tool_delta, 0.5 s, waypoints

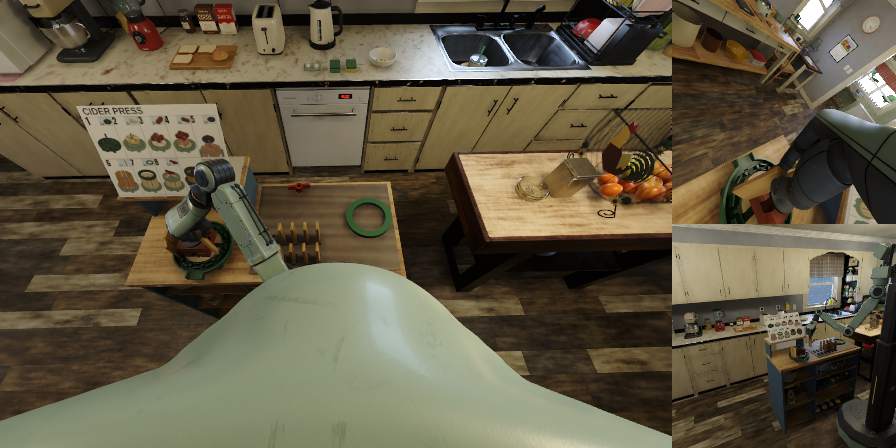R -415 678 348, -13 98 12, -88 -6 -47, 0, tips 20 44 149, 22 68 150, 8 53 78, -13 49 70. Base. Camera 1743, 0 87 50, 100 0 0

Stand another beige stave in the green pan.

R454603483492502461500t502510497i502490497m500501498r499503498 B500500500
